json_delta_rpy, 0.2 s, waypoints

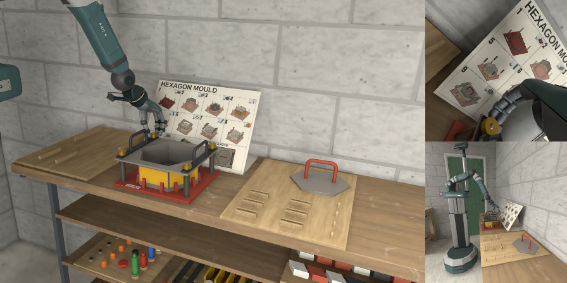R 260 584 119, 13 -2 -99, 17 99 0, 28, tips 15 25 124, 21 68 126, 4 69 126. Base. Camera 987 -432 553, -41 84 -35, 90 44 3

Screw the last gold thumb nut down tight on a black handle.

{"arm": {"position": {"x": -1.1, "y": 1.3, "z": -0.2}, "thumb": {"thumb_x": -0.1, "thumb_y": 0.1, "thumb_z": 0.0}, "index": {"index_x": 0.0, "index_y": -0.1, "index_z": 0.0}, "middle": {"middle_x": 0.0, "middle_y": -0.1, "middle_z": 0.0}}, "base": {"forward": -0.1, "left": 0.0, "turn_left": 0.0}}
